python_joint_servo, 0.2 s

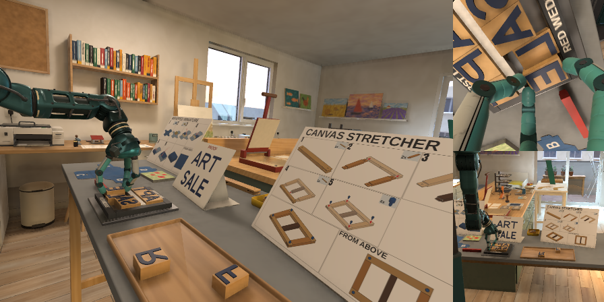R joints -48 3 87 -38 -78 -105, 357 209 46, 0 0 -100, -92 39 0, 37, tips 0 -12 154, 48 28 154, -11 6 153. Torso joints 834. Base. Camera 635 -498 271, 4 99 -14, 100 -3 7
arm.servo_j([-0.837, 0.059, 1.522, -0.667, -1.364, -1.834])
arm.gripper.move(0.037)
arm.move_thumb(0.000, -0.012, 0.154)
arm.move_index(0.048, 0.028, 0.154)
arm.move_middle(-0.011, 0.006, 0.153)
torso.move(0.834)
base.move(0.000, 0.000, 0.000)

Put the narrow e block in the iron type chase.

arm.servo_j([-0.837, 0.061, 1.490, -0.672, -1.340, -1.815])
arm.gripper.move(0.022)
arm.move_thumb(0.000, -0.010, 0.153)
arm.move_index(0.037, 0.021, 0.154)
arm.move_middle(-0.008, 0.004, 0.152)
